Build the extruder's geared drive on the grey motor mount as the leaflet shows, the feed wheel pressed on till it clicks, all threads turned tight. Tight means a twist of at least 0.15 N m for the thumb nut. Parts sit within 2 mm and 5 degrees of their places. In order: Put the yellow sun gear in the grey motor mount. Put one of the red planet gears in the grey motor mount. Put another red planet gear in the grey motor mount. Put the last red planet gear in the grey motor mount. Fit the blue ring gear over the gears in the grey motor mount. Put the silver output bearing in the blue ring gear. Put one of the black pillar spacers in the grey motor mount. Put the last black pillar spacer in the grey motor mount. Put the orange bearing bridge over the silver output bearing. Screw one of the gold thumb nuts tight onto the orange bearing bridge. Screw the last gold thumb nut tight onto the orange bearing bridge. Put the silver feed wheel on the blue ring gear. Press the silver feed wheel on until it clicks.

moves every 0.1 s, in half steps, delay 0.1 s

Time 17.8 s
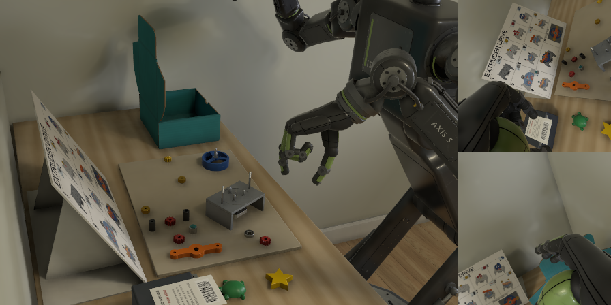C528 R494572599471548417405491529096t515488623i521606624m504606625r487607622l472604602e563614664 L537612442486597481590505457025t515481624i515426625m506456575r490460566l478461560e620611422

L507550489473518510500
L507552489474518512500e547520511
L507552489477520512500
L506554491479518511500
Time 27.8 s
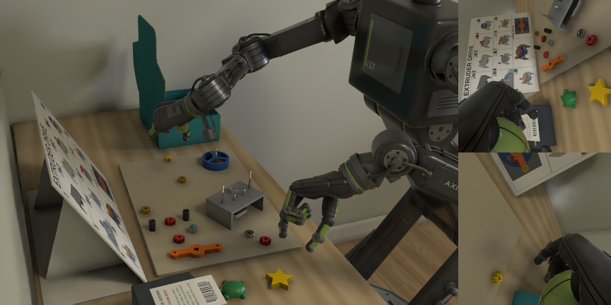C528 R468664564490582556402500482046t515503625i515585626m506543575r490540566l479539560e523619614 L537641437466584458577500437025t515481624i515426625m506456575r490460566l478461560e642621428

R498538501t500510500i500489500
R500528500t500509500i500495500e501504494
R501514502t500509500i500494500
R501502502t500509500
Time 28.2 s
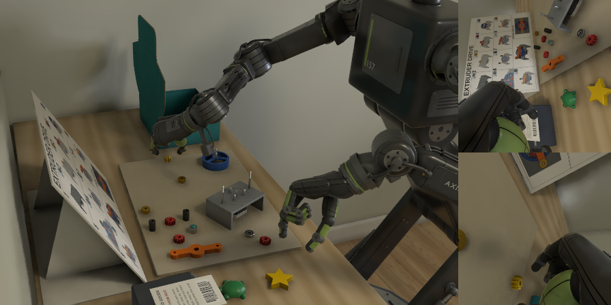C528 R468672564490582556402500482030t515514625i515574626m506543575r490540566l479539560e524620613 L537641437466584458577500437025t515481624i515426625m506456575r490460566l478461560e642621428

Rt500502499i500493499l500500499
Rt501516496i502482495m500500497r500500498l500500498
R502500503t500505499i500495499m500500499r500500499l500500499
R504506502500498500500t501513498i501491498m500500498r500500498l500500498
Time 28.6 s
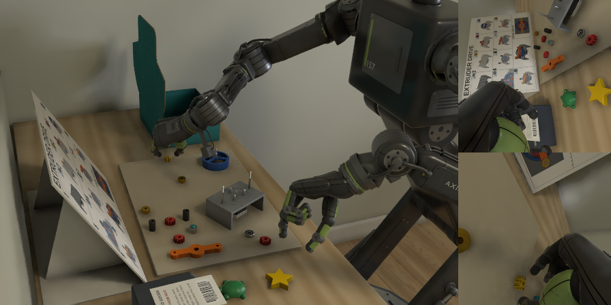C528 R468672564489582556402500482010t516527623i516560623m506543573r490540565l479539559e524620613 L537641437466584458577500437025t515481624i515426625m506456575r490460566l478461560e642621428

R504512502500496500500t499495502i498511503m500500502r500500501l500500501
R504514502i499509502
R501510502
Rt500497500
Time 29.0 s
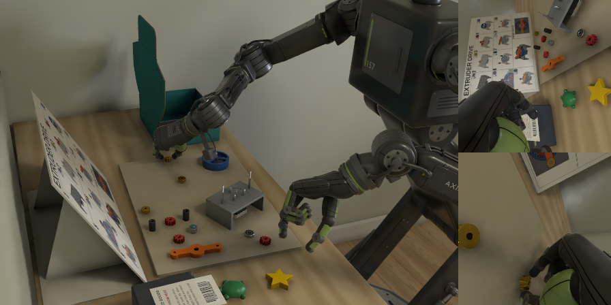C528 R468675564489582556402500480014t515526624i515567625m506543574r490540565l478539559e525621614 L537641437466584458577500437025t515481624i515426625m506456575r490460566l478461560e642621428

R501500502i500502500
Ri500502500
Ri500502500
Rt500502500i500499500
Rt500504500i500496500
hold
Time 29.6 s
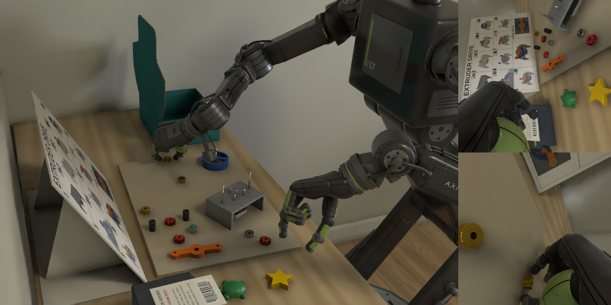C528 R468675564488582556402500480018t515524624i515569625m506543575r490540566l478539560e525622614 L538641437466584458577500437025t515481624i515426625m506456575r490460566l478461560e642621428

Rt500504500i500495500
Rt500504500i500494500
Rt500504500i500494500
Rt500504500i501493499
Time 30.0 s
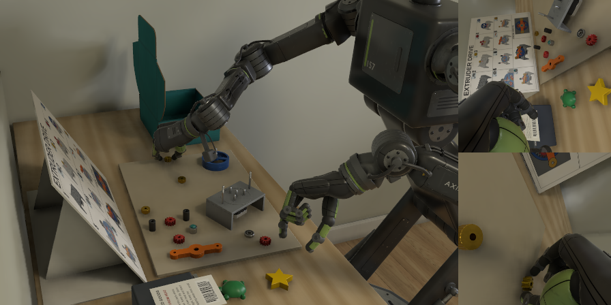C528 R468675564488582556402500480011t515529624i515566626m506543574r490540566l478539560e525621614 L537641437466584458577500437025t515481624i515426625m506456575r490460566l478461560e642621428

Rt500503500i501492499
Rt500504500i501492499
Rt501502500i501495499
Rt501507498i501492497m500500498r500500498l501500498
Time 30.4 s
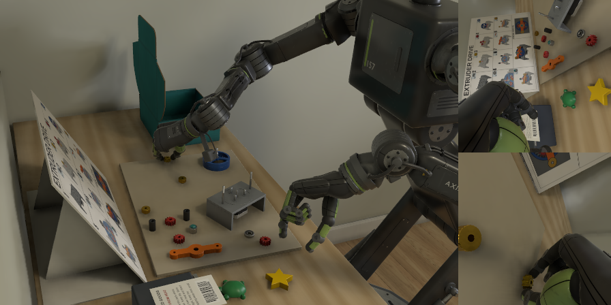C528 R468675564488582556402500480006t515531625i515562626m506543574r490540566l478539560e525621614 L537641437466584458577500437025t515481624i515426625m506456575r490460566l478461560e642621428

Rt501510496i502490496m500500497r500500497
Rm500500497l501500497
Rt501510497i501491498m500500497r500500497
Rm500500497r500500497l501500497
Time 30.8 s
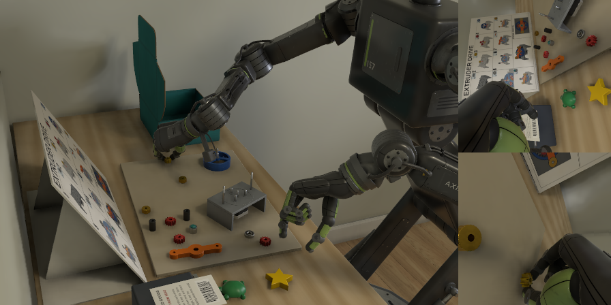C528 R468675564488582556402500480001t515535623i516559624m506543572r490540563l479539557e525622614 L537641437466584458577500437025t515481624i515426625m506456575r490460566l478461560e642621428

R503484501500498500500t501504500i501495499m500500497r500500497
R504466500500494500500t500501500m500500497r500500497l500500498
R509452492500482500500t500502500i501496499m500500497r500501497l500500498
R516458485500478500500t499495502i499505502m500500499r500500499l500500499
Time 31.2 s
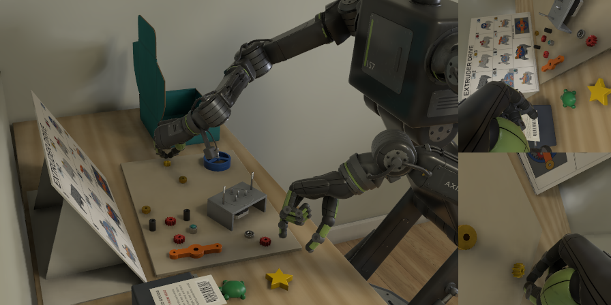C528 R468672564487582556403500478000t516540622i517553624m506544568r490540560l479539554e524620615 L537641437466584458577500437025t515481624i515426625m506456575r490460566l478461560e642621428

R511478491t499499502i499501502m500500507r500500507l500500506
R503494498500496500500
Rt500503500i500496500l500500505
Rt500504500i501496500
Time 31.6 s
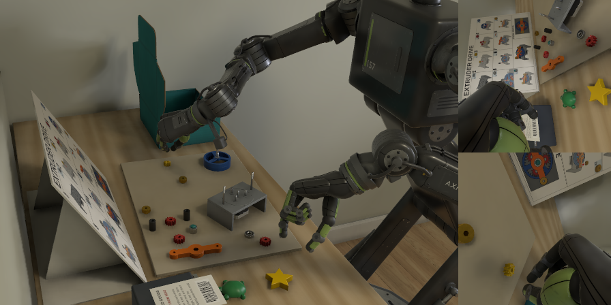C528 R470667562482582554405500468000t515538624i516555626m506543573r490540564l479539558e524619617 L538641437466584458577500437025t515481624i515426625m506456575r490460566l478461560e642621428

R501496502500498500500t500491500i499507500
R502490499500490500500t500483500i499517499
R502486499500482500500
R499494498500474500500t500491500i499511500
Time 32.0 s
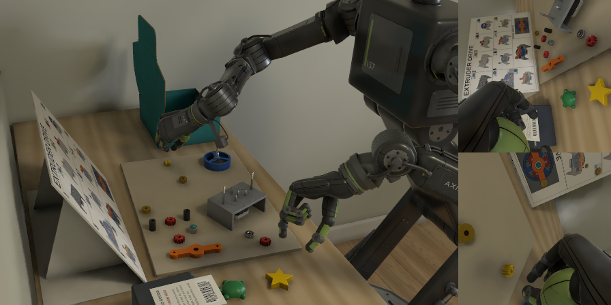C528 R470666561480582554406500465004t515532624i516559626m506544574r490540566l479539560e524618618 L537641437466584458577500437025t515481624i515426625m506456575r490460566l478461560e642621428

R498504497498470501500
R499508498498468501500
R501508497500466500500
R501508497500466500500
